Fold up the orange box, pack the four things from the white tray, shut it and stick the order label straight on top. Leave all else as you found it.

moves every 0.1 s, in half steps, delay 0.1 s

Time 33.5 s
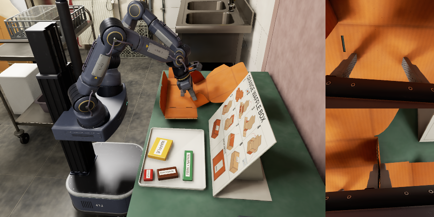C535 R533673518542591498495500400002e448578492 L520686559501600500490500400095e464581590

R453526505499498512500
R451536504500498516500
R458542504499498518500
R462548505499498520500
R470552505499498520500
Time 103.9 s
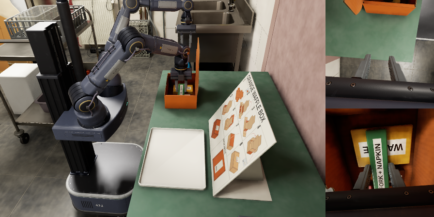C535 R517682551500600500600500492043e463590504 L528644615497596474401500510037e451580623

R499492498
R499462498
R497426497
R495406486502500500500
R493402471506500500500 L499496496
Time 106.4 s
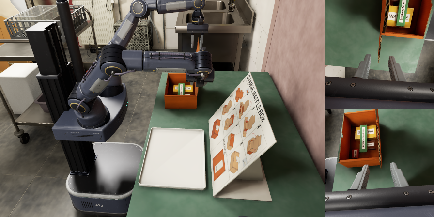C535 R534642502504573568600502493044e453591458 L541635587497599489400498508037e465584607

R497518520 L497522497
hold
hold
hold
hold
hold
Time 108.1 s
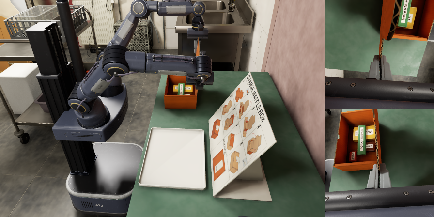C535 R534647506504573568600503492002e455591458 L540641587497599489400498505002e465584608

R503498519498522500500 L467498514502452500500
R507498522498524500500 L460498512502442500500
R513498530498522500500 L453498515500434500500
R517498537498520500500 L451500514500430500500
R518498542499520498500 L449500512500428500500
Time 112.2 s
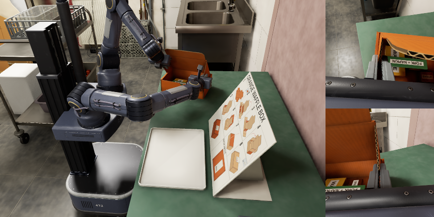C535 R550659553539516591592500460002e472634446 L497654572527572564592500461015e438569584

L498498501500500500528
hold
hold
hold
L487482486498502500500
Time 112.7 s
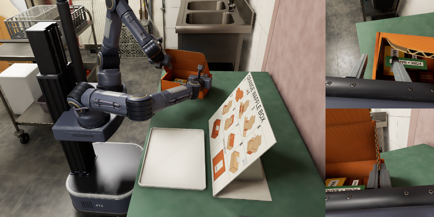C535 R550659553539516591592500460002e472633446 L497654572528572564592500461050e438569584

L469458467
L438460484
L410482520
L414486538499506506500
L444476533495516513500
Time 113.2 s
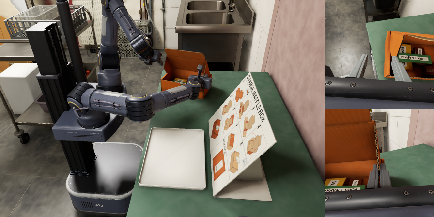C535 R550659553539516591592500460002e472633446 L483647572529572563591499459050e431566591

L476464523488528522500
L503454513482538530500
L516444508481544534500
L521440505481544534500
L521442505481544534500
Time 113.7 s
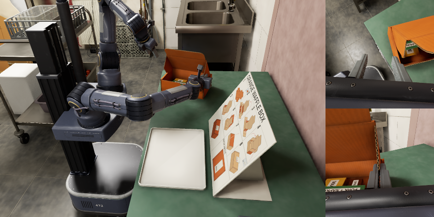C535 R550659553539516591592500460002e472633446 L481635576526587542571512431050e421567612

L521444505481546534500
L524450502481546532500
L530458497481546532500
L550470492483550527500
L576480486487554517500
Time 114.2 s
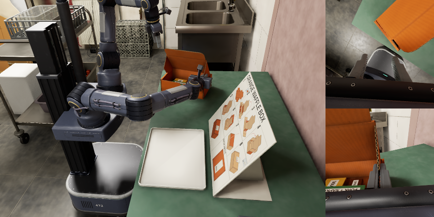C535 R550659553539516591592500460002e472633446 L489622576509598517531513406050e421568615

L596494481491558512500
L606508473489560510500
L607516469490558508500
L609518470490558508500
L576520470492544506500
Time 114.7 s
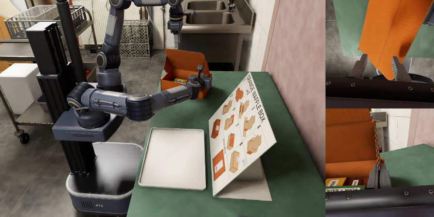C535 R550659553539516591592500460002e472633446 L513622570503600504481505402050e440569600

L537524468495524503500
L505526466498510500500
L489530468
L487536472
L489542477
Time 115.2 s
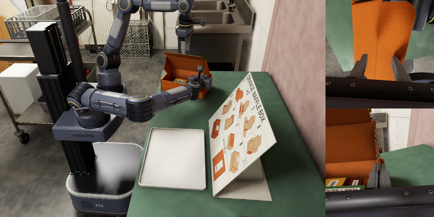C535 R550659553539515591592500460002e472634446 L523630561500600500460500408050e451574594

L491544485516502494500
L493542494537502485500
L498534501549500477500
L500526506553498477500
L503526513
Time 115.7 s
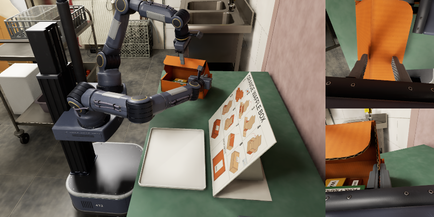C535 R550659553539515591592500460002e472635446 L522639559513596527461529413050e450573587

L507532522500500500500
L509534531475500510500
L509532531460500519500
L507524522467500514500
L503518513484500506500
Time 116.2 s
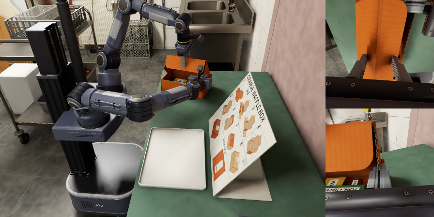C535 R550659553540516590592499460002e472634446 L524646564507599516460517410051e451574590

hold
hold
R498496500500500500524 L498508501500498500490
L498506501500498500490
L498506501500500502490
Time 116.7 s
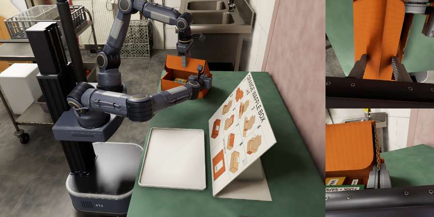C535 R550659553540516590591499460002e472634446 L525646565506599512460513409051e452574592

hold
L498504501500500500500
R493500494 L497504505505500497500
hold
hold
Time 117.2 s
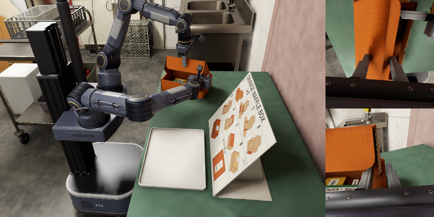C535 R549659552540516590592500460026e472634446 L525647565507599514460515410041e452574592

R498498501 L499502506500500500503
hold
L497502503500500500497
hold
L498498501
L498498501500500500496
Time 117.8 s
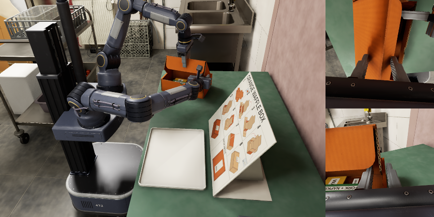C535 R549659552540516590592499460026e472634445 L525647565507599513460515410045e452574592

L498500501500500500508
hold
hold
L498500500
hold
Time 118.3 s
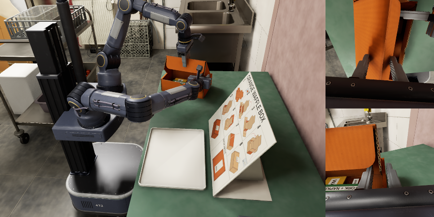C535 R549659552540516590592499460026e472634445 L525647565507599513460515410044e452574592

hold
hold
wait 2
R494496492 L499502510507500496500
R486494482500502500500 L499504518514500495500
R480494464 L498504514511500497500
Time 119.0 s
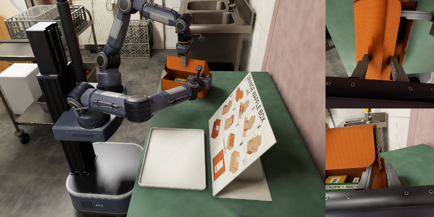C535 R549659551540516590591499459026e471634444 L525647566508598516460518410044e452574592

R480496449
R493496447
R509492447
R522486439 L498504501502500499500
R522482429501502502500 L498506500505500497500
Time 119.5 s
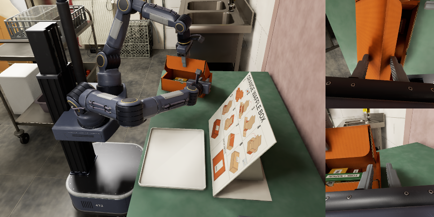C535 R548657537541516590591500459026e465632437 L525647567509598520460522411044e451574591

R508484411513510507500 L495512495512500495500
R494488395524520510500 L494518490518500492500
R487488381530524512500 L493524488525500490500
R485486374532526512500 L491528485528500487500
R485488374531526514500 L491532485531500485500
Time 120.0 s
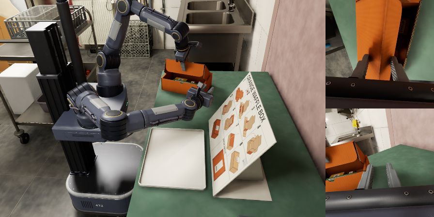C535 R548653509553504585583516447026e452636424 L524652565516592535462539416044e451574585

R483488374533526515500 L491532487533500486500
R484488376532526512500e425526464 L492530490528500487500
R484490376532526512500e427518471 L494526492524500488500
R483490372531526514500e428518475 L495522497521500491500
R485490381530524514500e433518481 L496516499516500494500
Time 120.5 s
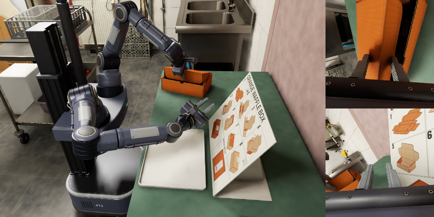C535 R544651474573489567564544437026e429644412 L522660561527577558469564430044e451577570

R490494427519516507500
R495496478 L498502501
R500496502500500500500
R499498504
hold
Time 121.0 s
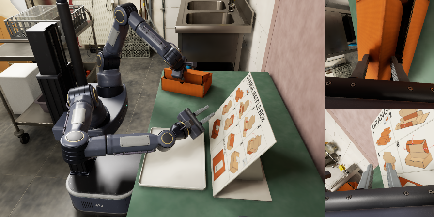C535 R542650460580486559556554437026e420647409 L522661561528573562470568433044e451579566

hold
hold
L500500502500500500512
hold
hold
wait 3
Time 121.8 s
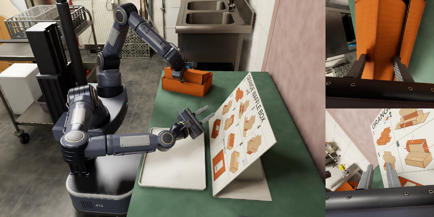C535 R542650461580486559556554437026e420647409 L522661561528573562470568433056e452579566

R496500476505506503500 L497502503486500507500
R491502430516514508500 L493504504460500519500
R484504393526522511500 L491502502444500525500
R482506376532526512500 L492504498442500524500
R483508366533528515500 L493508494444500525500
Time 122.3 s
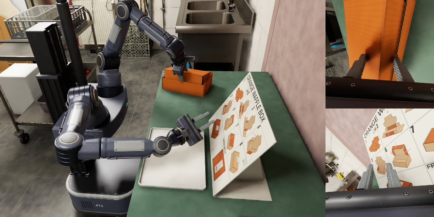C535 R540651447586484549547563439026e414648408 L521662561519588543464547420056e452576577

R482508367531526514500 L495510495449500522500
R481508371531526514500 L497512495454500519500
R481510371531526514500 L497514497458500518500
R480510367531528514500 L498514500465500516500
R480510369531528514500 L498516501477500511500
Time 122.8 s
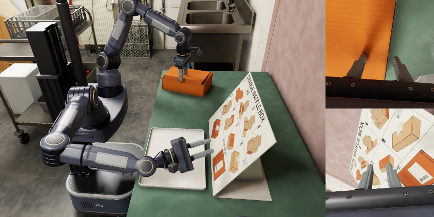C535 R535654410597486521522586454026e403647408 L520664559500600499459499409056e456577594

R480510369531528514500 L498516501488500505500
R480512369531528514500 L498514501
R478512366531528514500
R478512366531528514500 L498508501
R479512373531526514500
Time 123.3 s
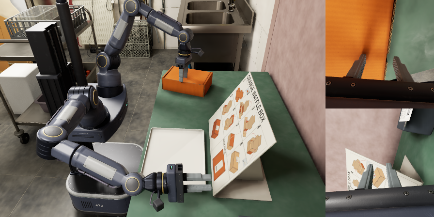C535 R530658373600497493501598479026e402639408 L520667559495599488459487410056e458578598

R480512383530524514500
R485506414520520509500
R492500465
hold
R500498502
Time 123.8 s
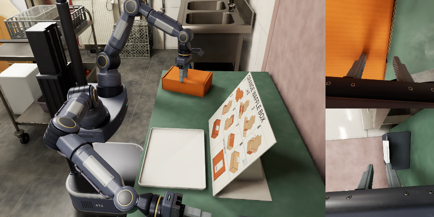C535 R526661347596510476490600501026e411632410 L520667559495599488459487410056e458578598

R500498502500500500500
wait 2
R499496504
R503498503 L498502501
R519512497 L498474501500502500500
R537528491 L498442501
R545532487500498500500 L498426501502500499500
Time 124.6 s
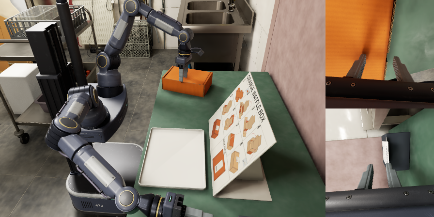C535 R526661347596510475490599501026e414633410 L520666559495599489459487410056e458578598

R547526487 L498430501
R542516490 L498456501502500499500
R533508494
R517500496
hold
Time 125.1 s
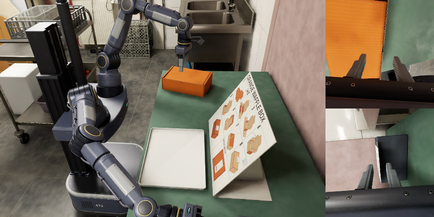C535 R539669343597510477490599501026e430643412 L520652558496599491458490410056e454576598

hold
hold
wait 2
R499496504 L499498504
hold
R497496503
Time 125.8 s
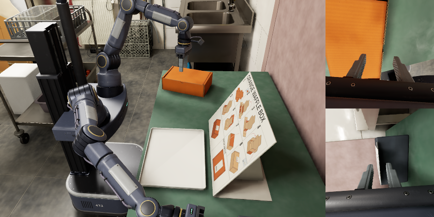C535 R540669343597510476490599501026e431644413 L520652558496599491458490410056e454576598

L500500502
hold
R500498502500500500474 L500500502500500500484
hold
L497498503
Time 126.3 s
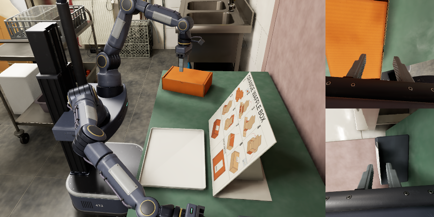C535 R540669343597510476490599501026e431643413 L520652559496599491458490410056e454576598

hold
R497496503
hold
R497500503 L500500502500496500500
R493478504 L504498509502482500500
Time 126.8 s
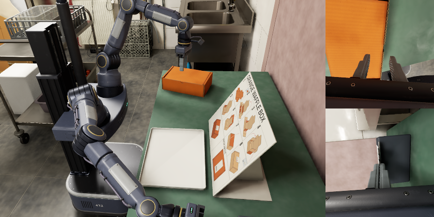C535 R540668343597509476491600501000e431643413 L520652559496599491459490409040e454576598

R488448505 L506494518502468500500
R484416506 L507492522502460500500
R478406515500498502500 L507494522502458500500
R449424537499488504500 L509496523502458500500
R419448560497478503500 L509494523502458500500
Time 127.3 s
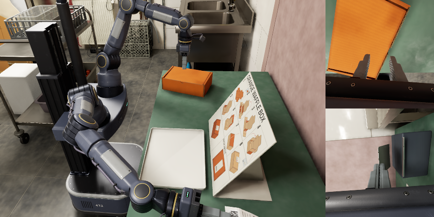C535 R536651345597511478489599501000e426631413 L523651563498600492490492401040e453575598

R406470575497472503500 L507494520502460500500
R409482588497468503500 L507494520504460501500
R428492603497468505500 L509494523504460501500
R448494615499470504500 L509494523502458500500
R472496627499472504500 L509496523502458500500
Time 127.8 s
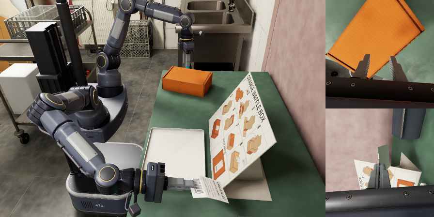C535 R514645368599515502485599495000e403613416 L525649569500600494529495404040e452575597

R492498630497476503500 L507494520502460500500
R503500633498476501500 L509494521502460500500
R508500632498478501500 L509494523504458501500
R511500629499478504500 L507494522504458501500
R510498632499478504500 L507494522502460500500
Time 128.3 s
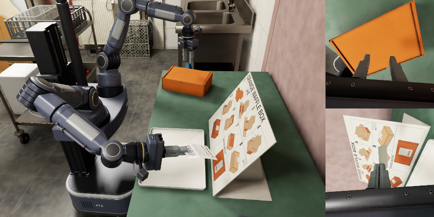C535 R514645403596518523484598490000e395602423 L528648574501600497564497423040e453575596

R509498628498480501500 L507494522502460500500
R508500630498478501500 L507494522502458500500
R509500628499478504500 L507494520502458500500
R507500626499480504500 L507496520504462501500
R507500628497480503500 L505496514502478500500
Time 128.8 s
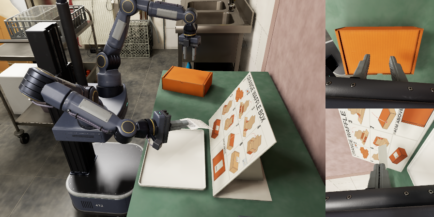C535 R517646438589521541483598486000e397596428 L530646580500600499589499454040e454576594

R507500626497480503500 L499498506
R506498623498480501500
R507498628500480502500e534508488
R507500626499480504500
R505500627497480503500
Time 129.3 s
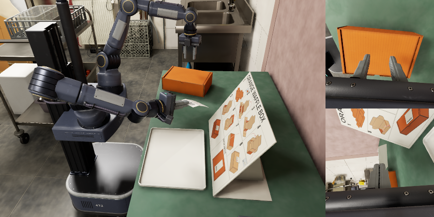C535 R519646473579524556484597481000e404595428 L531646581500600500591500459040e454575594

R505500627497480503500
R506500623499480504500
R507500626500480502500
R505500625498480501500
R505500625497480503500
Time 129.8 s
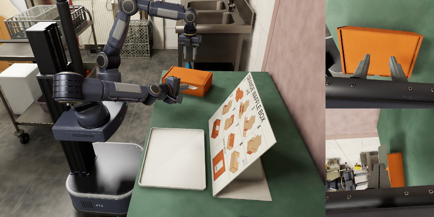C535 R522647504568527568485596477000e421599426 L531646581500600500591500459040e454575594

R505500625499480504500
R505500627499480504500
R501502624497482503500
R500506622498486501500
R499510617
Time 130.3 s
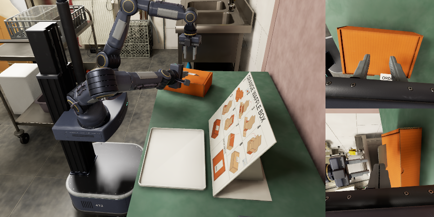C535 R523648538553530579487595472000e445601436 L531646581500600500591500459040e454575594

R497510609500498500500
R495510585
R495506550
R498500514
L498498500
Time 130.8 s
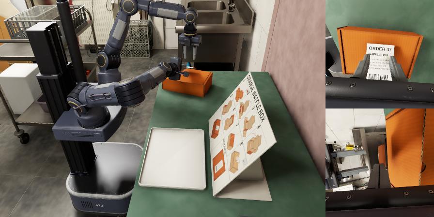C535 R523651564550531581487595471000e465616445 L531646581500600500591500459040e454575594

hold
hold
hold
hold
R499500498 L496498499
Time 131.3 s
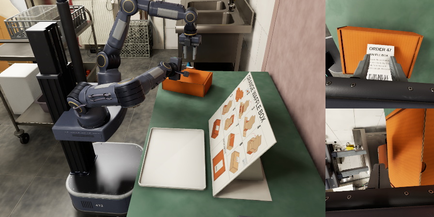C535 R523651563550531581487595471000e465616445 L531646581500600500591500459040e454575594

hold
L498498500
hold
hold
R496524501e515546491 L499530504502500499500
R494546500 L500562506
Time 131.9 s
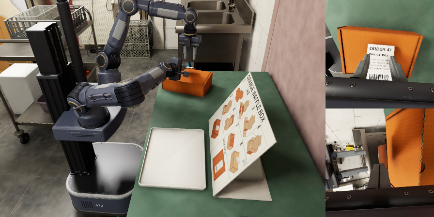C535 R523651563550531581488595471000e465616445 L531647581501600500591499459040e454575594

R496546499 L504576509504500499500
R496532501 L502570509
R496530501 L500556506502500499500
R498528501 L500534502
R498518500 L500524502500500498500
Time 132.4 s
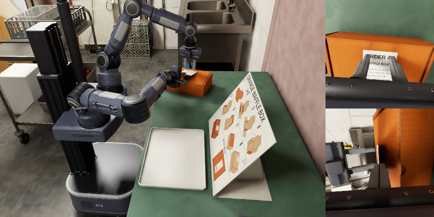C535 R522662563550531581487595471000e469632442 L532665583501600503591500459040e458578592

L498518501
L498510500
hold
hold
hold
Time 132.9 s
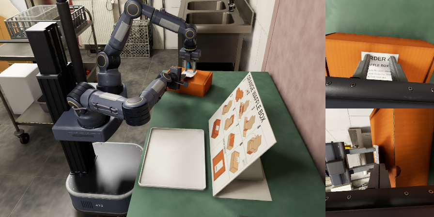C535 R522664563550531581487595471000e470635442 L532667583502600503591500459040e459578592

R498498500500500500510
R498498500500500500509
hold
hold
R497498495
R485498478
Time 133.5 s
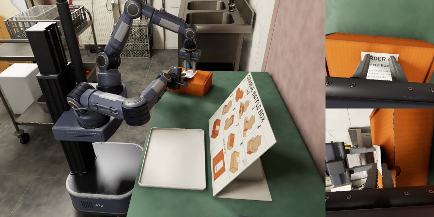C535 R522664563550531581487595471008e470635442 L532667583502600503591500459040e459578592

R472494456 L498506500
R459480436 L496496499
R448466421 L495484495
R442452411 L488480476
R441446409 L481486462
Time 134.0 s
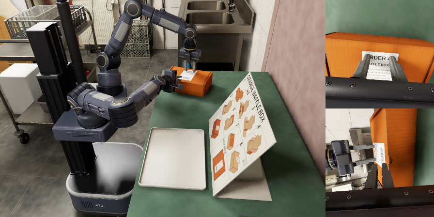C535 R514660549550531581487595471008e456627430 L532666582501600503591500459040e459578592

R445448416 L483502469
R450456427 L492516483
R471474460 L497520495
R490490489 L498514500
L500508502
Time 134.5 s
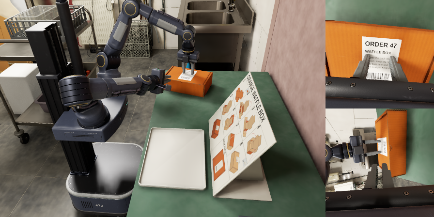C535 R501649529551531580487595471008e425601426 L529667576502600503591500459040e457577589

L500506502
R500500502 L498496500
L497484495
L489480479
L480486464
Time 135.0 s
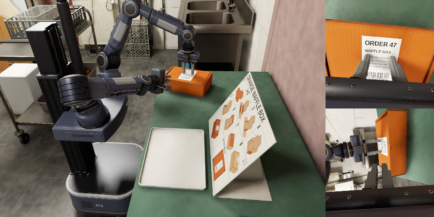C535 R501648529550531581487595472008e425601426 L528666575501600503591500459040e457577589

L483502469
L492516483
L495520495
L498514500
L498508501
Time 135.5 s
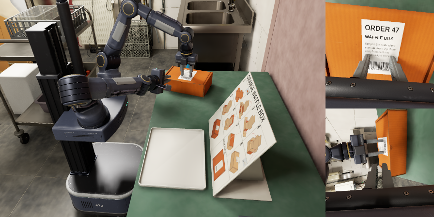C535 R501648529550531581487595472008e425601426 L526668569502600503591500459040e456576587

L498506501
L498496500
L495486495
L489480479
L482486464
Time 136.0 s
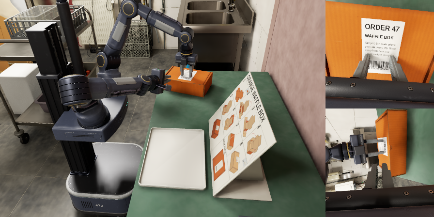C535 R501648529550531581487595472008e425601426 L525667568501600503591500459040e455576587

L485502469
L490516483
L495520495
L498516500
hold
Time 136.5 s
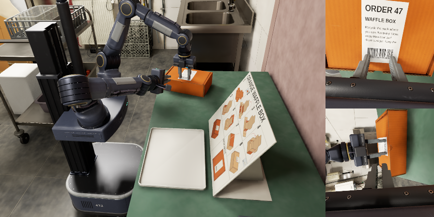C535 R501648529550531581487595472008e425601426 L523668562502600503591500459040e454576584

hold
hold
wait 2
R498498501500500500532 L500478506
L503448513
R498498501 L509426529498500500500
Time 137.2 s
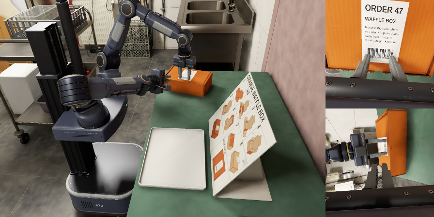C535 R501648529550531581487595472008e425601426 L522668562501600503591500459040e454576584

L517422546
L524420558498500501500
L524428560498500501500
L523434557498500501500
L515448545498500501500
